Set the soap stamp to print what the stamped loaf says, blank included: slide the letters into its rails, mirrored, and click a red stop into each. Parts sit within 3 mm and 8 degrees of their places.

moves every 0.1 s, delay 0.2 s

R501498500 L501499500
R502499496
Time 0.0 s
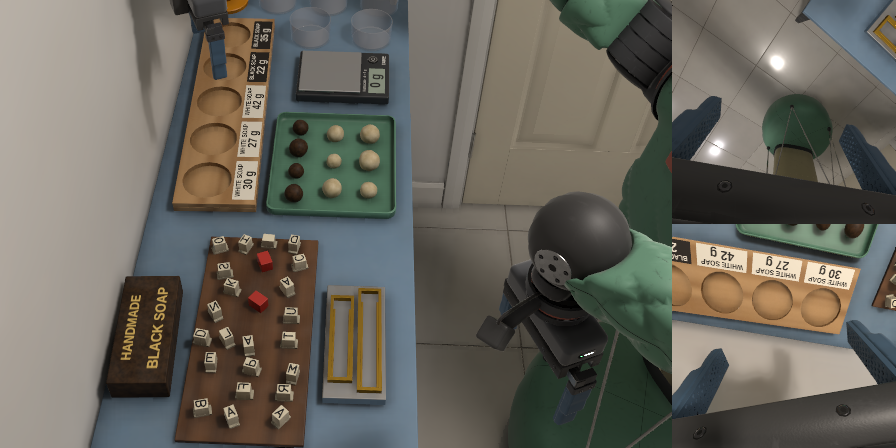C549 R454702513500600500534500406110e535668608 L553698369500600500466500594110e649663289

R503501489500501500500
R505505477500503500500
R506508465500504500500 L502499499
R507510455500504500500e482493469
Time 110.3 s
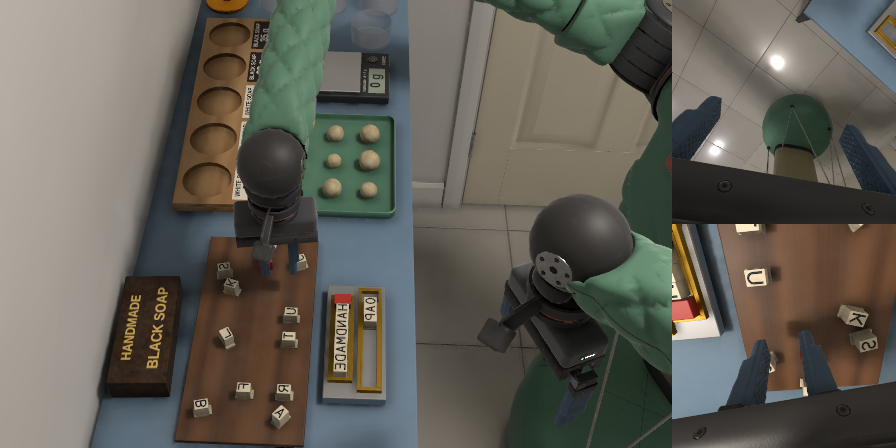C549 R476744442500600500400500491028e511669563 L554698368500600500466500594110e649663289

R471506511500496500500
R482511507
R492508503
hold
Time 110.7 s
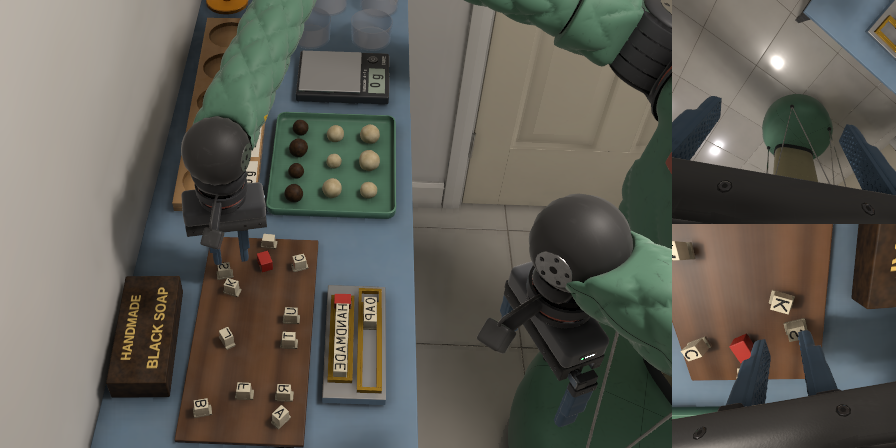C549 R462746447501600500401501485028e510673563 L554698368500600500466500594110e649663289

hold
hold
hold
hold
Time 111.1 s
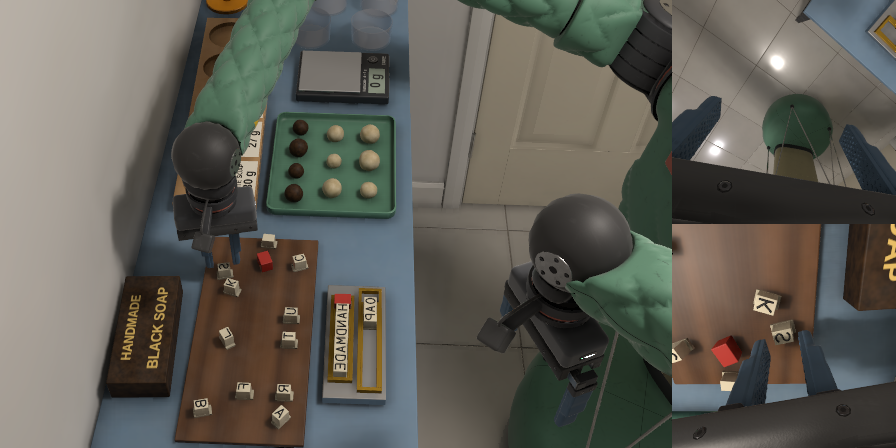C549 R460748448500600500401500484028e510674563 L554698368500600500466500594110e649663289

R501504501
R501509501
R501511502
R501510501
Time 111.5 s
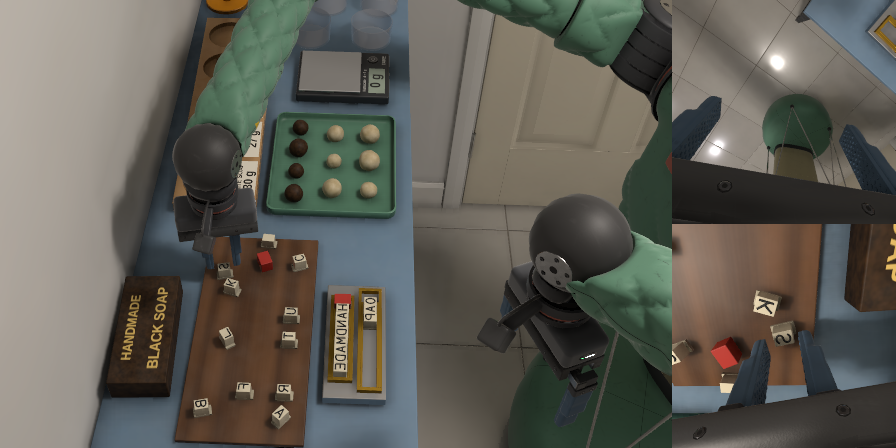C549 R460749448500600500401500484028e509674563 L554698368500600500466500594110e649663289

R501505501e498502494
Re498501494
hold
R501499501500500500472
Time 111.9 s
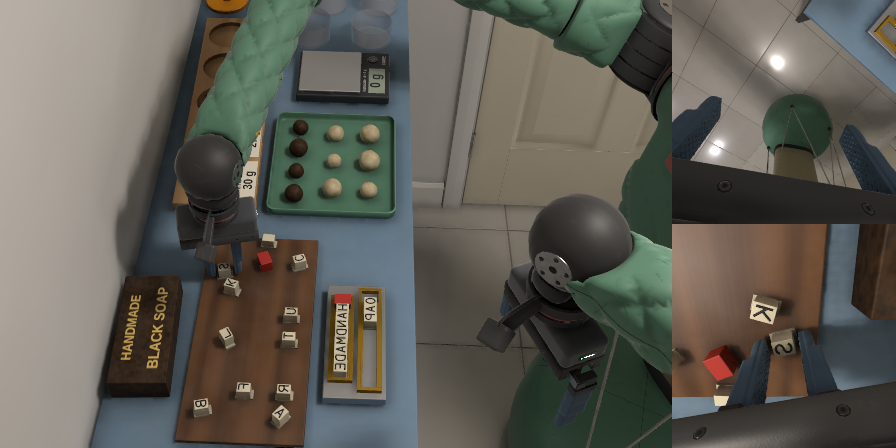C549 R460753448500600500401500484028e509675563 L553698368500600500466500594110e649663289

R500499501
hold
hold
hold
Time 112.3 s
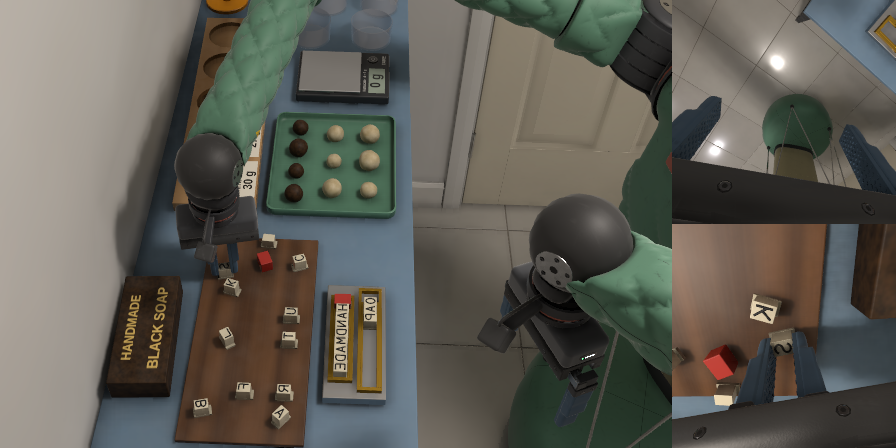C549 R460753448500600500401500484017e509675563 L554698368500600500466500594110e649663289

hold
hold
hold
R501498501
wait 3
R501486501
R502474501
R507469500
R514475498500501500500
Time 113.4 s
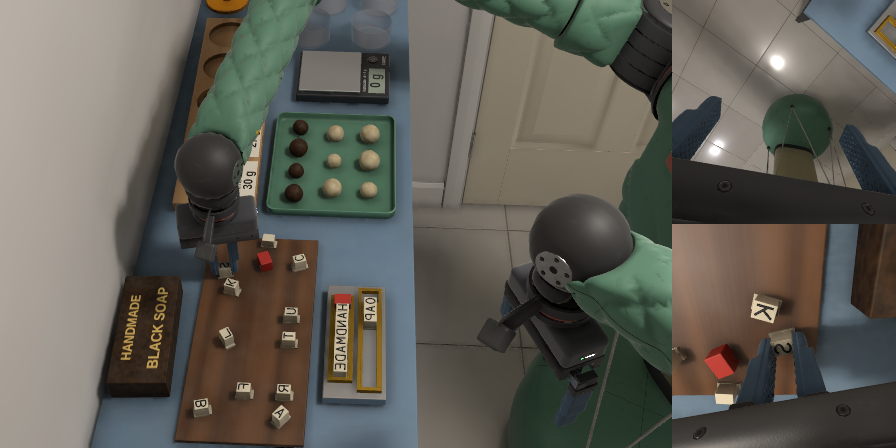C549 R460750448500600500401500484017e510673563 L553698368500600500466500594110e649663289

R525482495500503501500
R536491493500504500500e502492496
R543496492500505500500e502492497
R547497490500505500500e500495494
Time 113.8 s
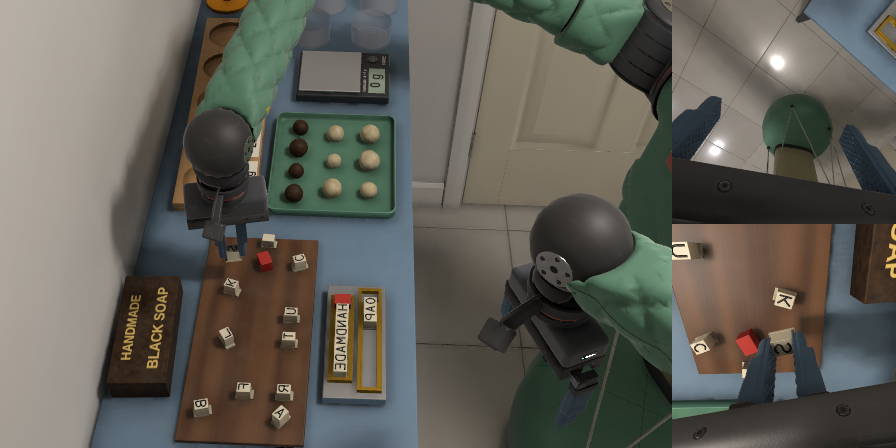C549 R468741446499600500401499487017e512669564 L554698368500600500466500594110e649663289

R550498490500505499500e500494494
R551499490500506499500
R551499490499506499500
R550499490499505500500
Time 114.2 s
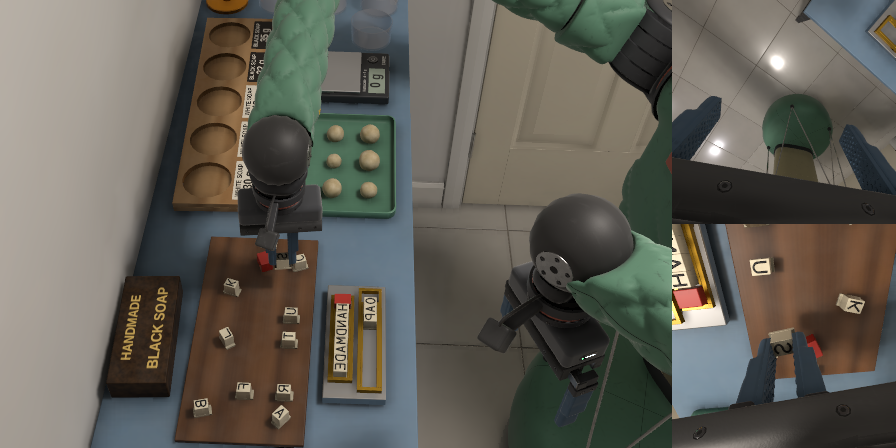C549 R487740441500600500400500495017e513664563 L554698368500600500466500594110e649663289

R546499491500505500500e499493486
R540499493500505499500e499493485
R529501495500503499500
R520504497500502500500
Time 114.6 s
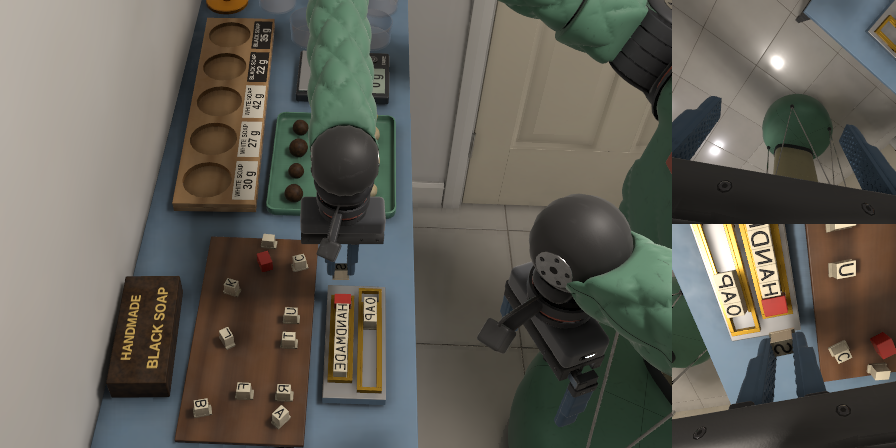C549 R507740436499600500400499503017e513660560 L554698368500600500466500594110e649663289

R510508499
R503509501
R500505501
hold
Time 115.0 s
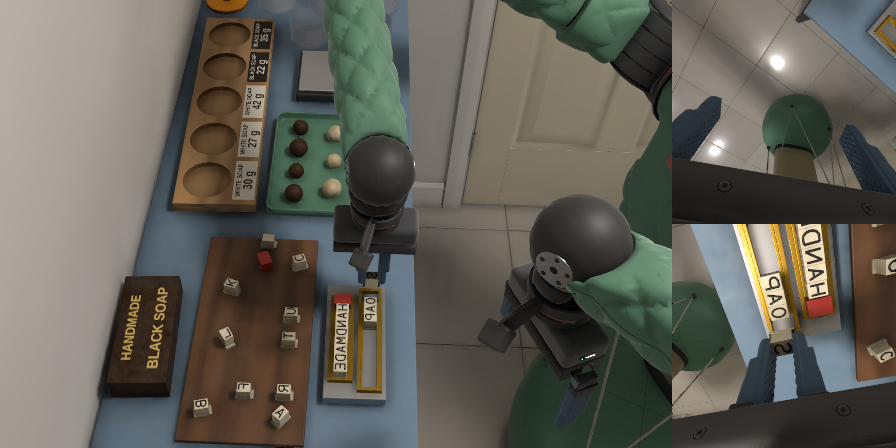C549 R514742434499600500400499505017e513660558 L554698368500600500466500594110e649663289

R501498501
hold
R501499501
R500501501
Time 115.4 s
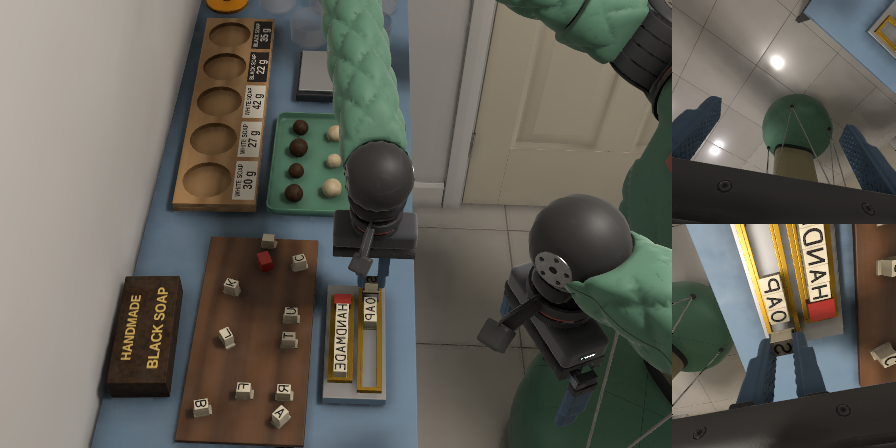C549 R514744434499600500400499505017e512661558 L554698368500600500466500594110e649663289

R500504502
R501505502
R501505501
R501504501
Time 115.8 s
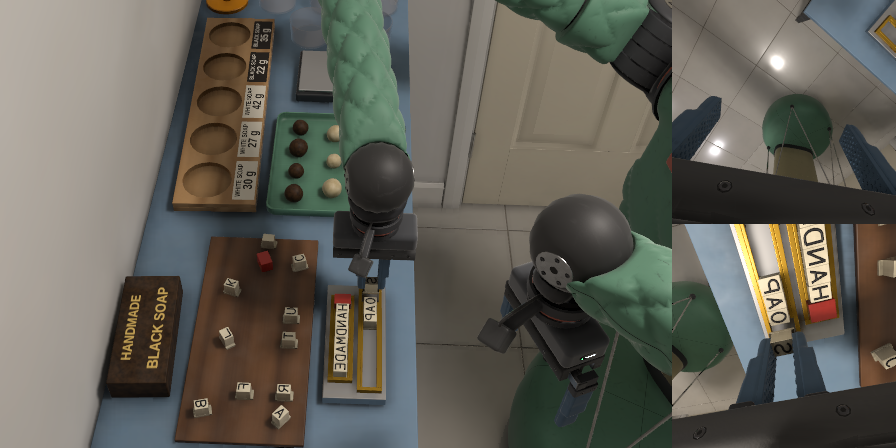C549 R514745434500600500400500505017e512662558 L554698368500600500466500594110e649663289

R500504501
R500505501
R500505501
R501505502
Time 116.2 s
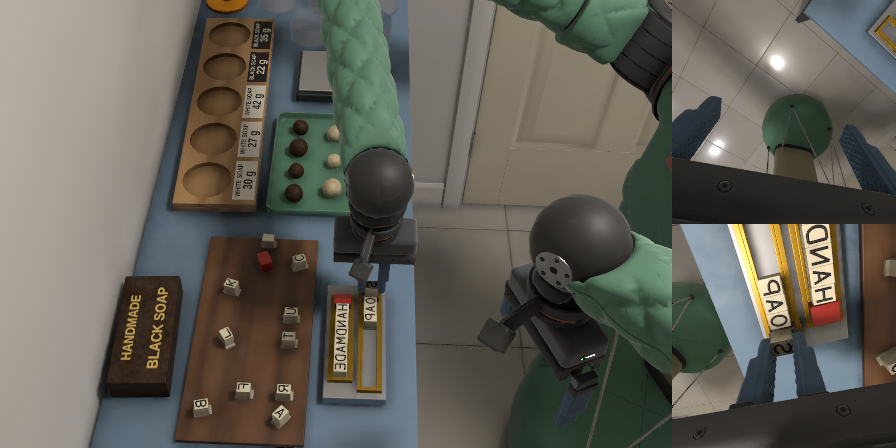C549 R514748434500600500400500505017e511663557 L554698368500600500466500594110e649663289

R501504501
R501502500
R501501499
R501500498
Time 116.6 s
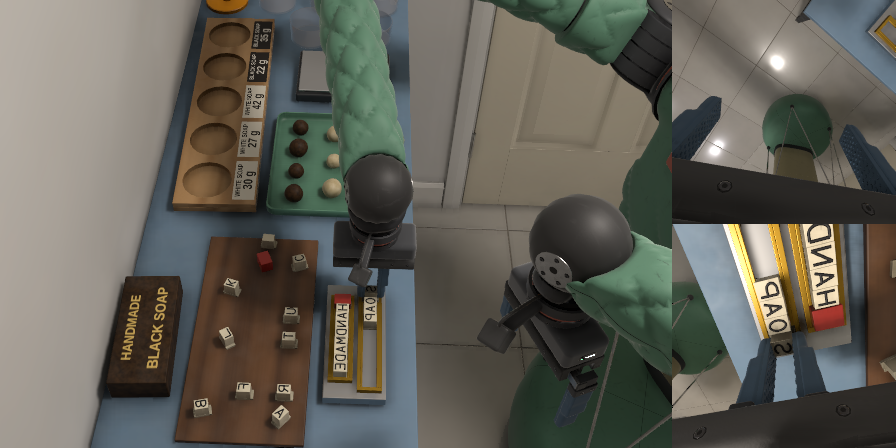C549 R514751434499600500400499505017e511664557 L553698368500600500466500594110e649663289

R501499496
R501499495
R501499495e498501490
R501499495e498501490
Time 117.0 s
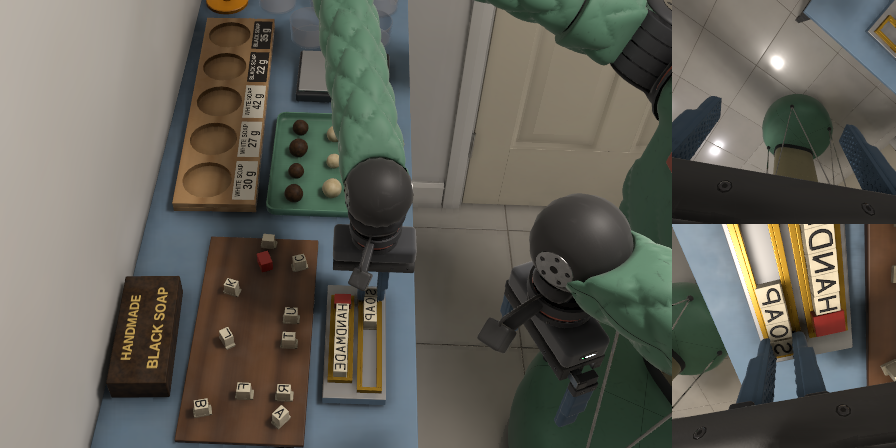C549 R514751433499600500400499505017e510664555 L554698368500600500466500594110e649663289

R501499495e497503491
R500499495499500499511e497504491
R500499497e498504493
Re498504495
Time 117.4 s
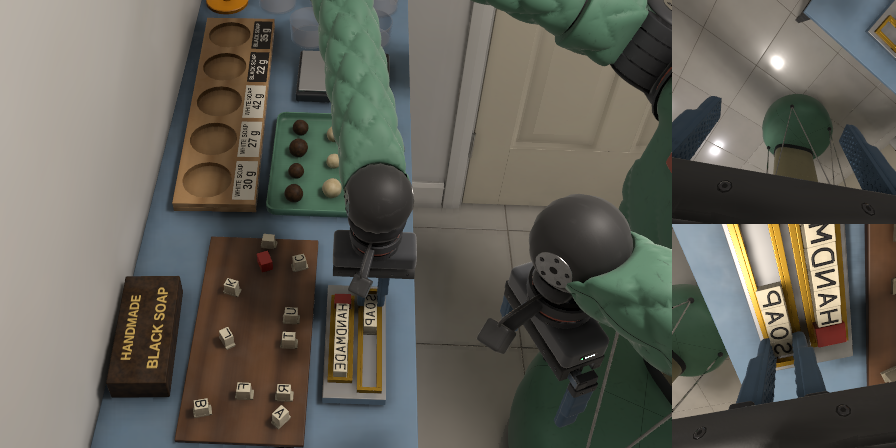C549 R514751430499600500400499505017e510664552 L554698368500600500466500594110e649663289

R501499501
hold
hold
hold
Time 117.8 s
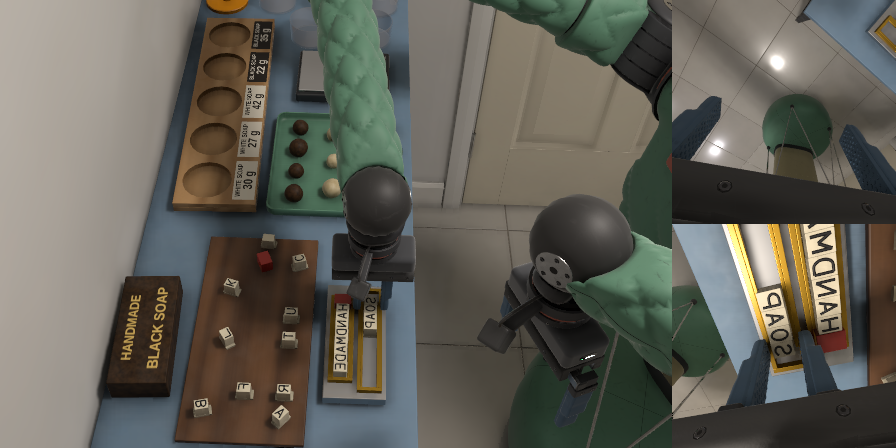C549 R514751429500600499400500505028e510664552 L554698368500600500466500594110e649663289

R500488501
R499479502
R495480506
R490489511500501500500
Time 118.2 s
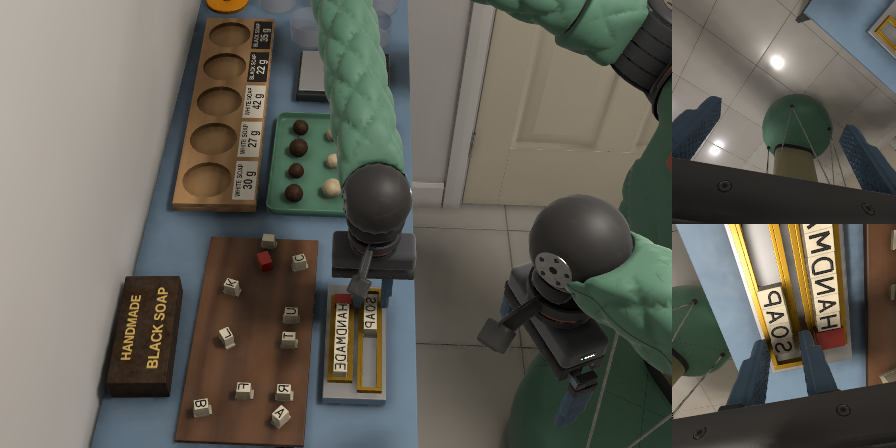C549 R514747429500600499400500505028e511662553 L553698368500600500466500594110e649663289

R479496519
R470499527500502500500
R462500533500503500500e503511526
R459499536500503500500e505509527
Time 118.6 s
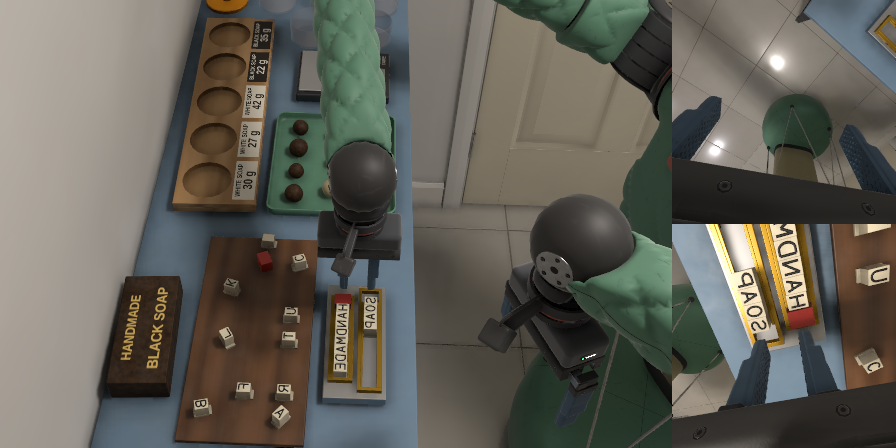C549 R505744437500600499400500507028e512664561 L553698368500600500466500594110e649663289

R458498537500503500500
R459498536500503501500
R462498533
R467500529501502500500e502508514
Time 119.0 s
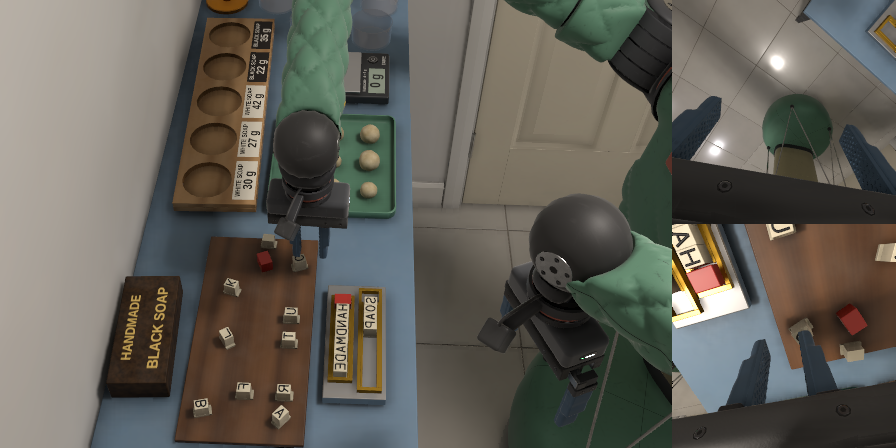C549 R488744452500600499401500512028e516667575 L554698368500600500466500594110e649663289

R475506522e500508508
R484511514500501501500e498509502
R493510507
R498502503
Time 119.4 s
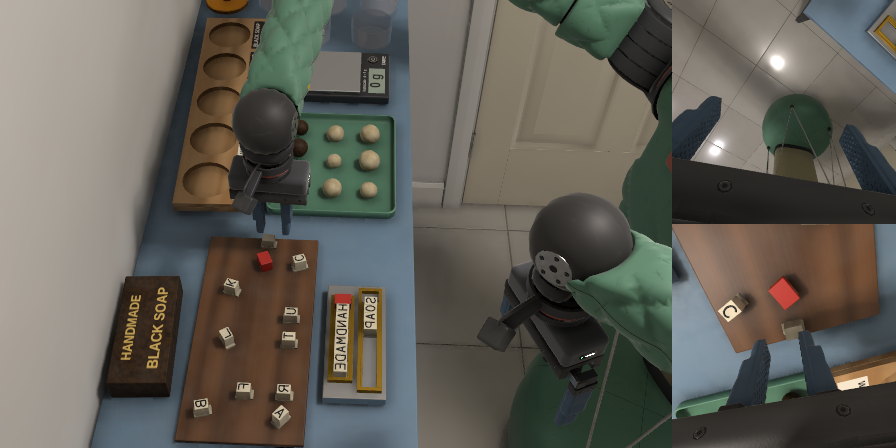C549 R477747462500600500401500513028e517671581 L553698368500600500466500594110e649663289

hold
hold
hold
hold
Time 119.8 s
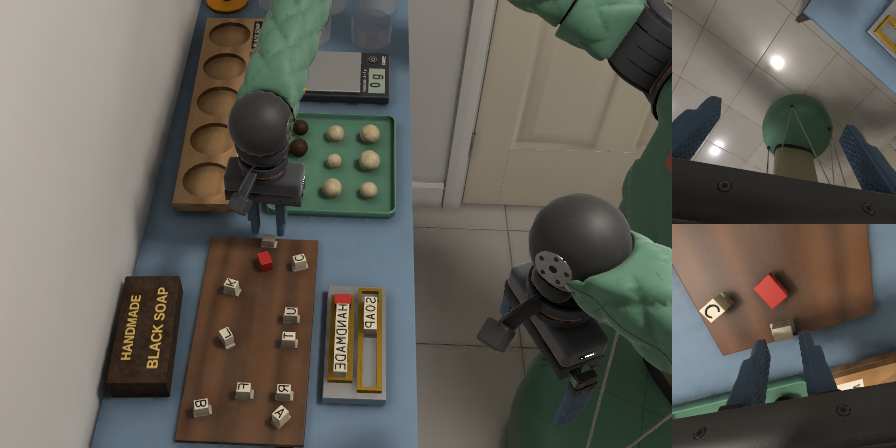C549 R476748463500600500401500514028e517671581 L554698368500600500466500594110e649663289

R501499500
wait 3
R501503500
R500508499
R500511500
R500509500
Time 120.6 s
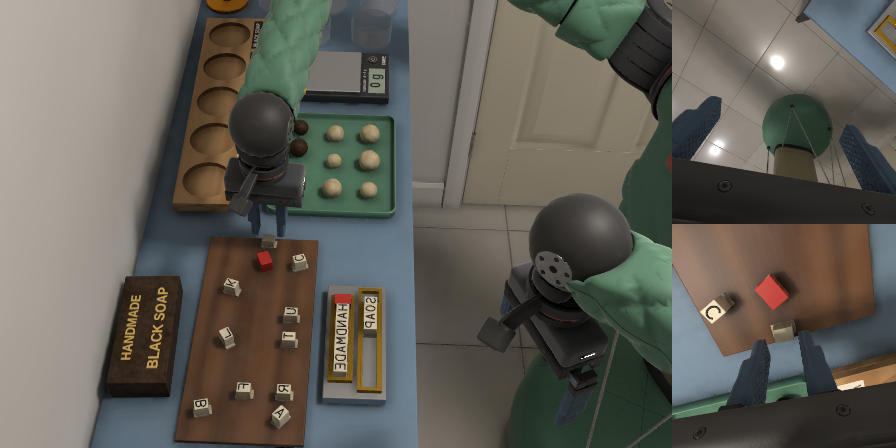C549 R476749462500600500401500514028e517672581 L554698368500600500466500594110e649663289

R501505501
hold
hold
R501498500500500500472
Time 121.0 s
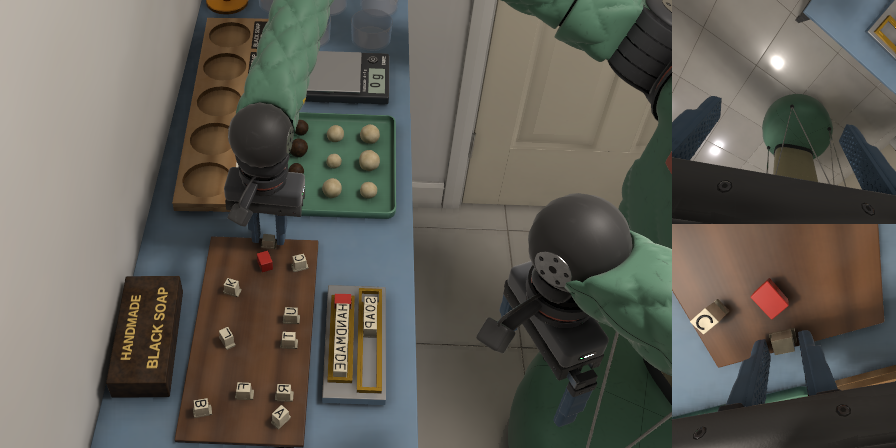C549 R476753462500600500401500514028e516673580 L553698368500600500466500594110e649663289

hold
hold
hold
R501499501
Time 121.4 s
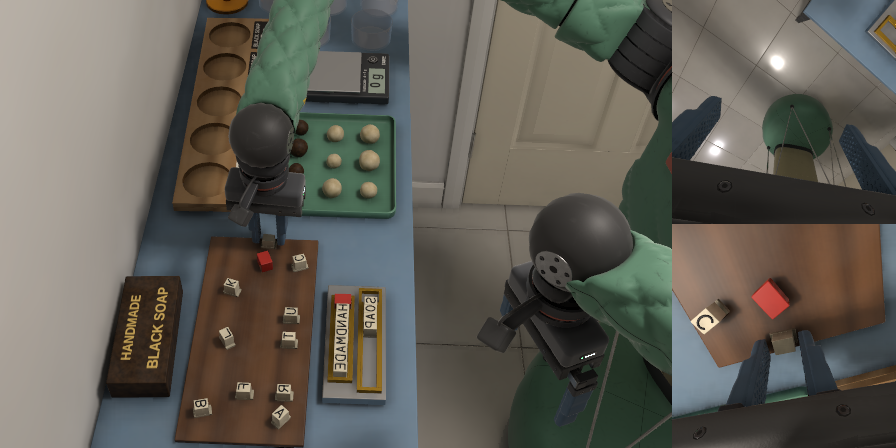C549 R476753462500600500401500514019e516673580 L553698368500600500466500594110e649663289

hold
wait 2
R500486501
R501474500
R506470497e501488494
